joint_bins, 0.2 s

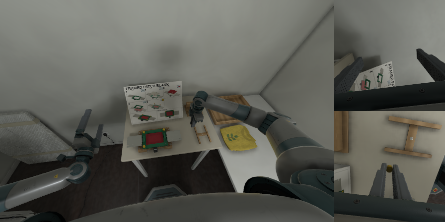R joints 47 43 -66 104 59 -90 -36, 546 -254 159, 0 0 -100, -100 -1 0, 15. L joints 21 66 -75 134 -59 -73 16, 532 326 351, 100 1 0, 0 0 100, 128. Torso joints 939. Base. Head -8 51. Camera 130 -10 858, 62 -9 -78, -14 -99 0

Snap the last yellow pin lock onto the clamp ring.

126 116 124 139 121 120 148 0 128 128 128 128 128 128 128 255 128 128 128 128 128 128
